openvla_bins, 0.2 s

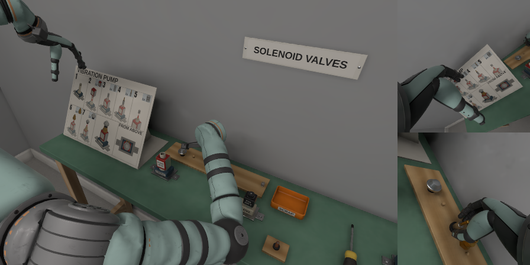R 32 92 871, -1 81 59, 13 -58 80, 26, tips 13 20 104, 20 59 105, 5 59 106. L -356 -169 657, -1 82 58, -34 54 -77, 81, tips 13 10 103, 18 -89 104, 3 -90 105. Base. Camera 617, 1 -81 -58

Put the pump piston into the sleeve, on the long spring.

128 128 128 128 128 128 57 128 133 128 128 124 128 128 123 128 128 128 128 128 128 128 255 128 128 128 128 128 128 128 128 128 128 128 128
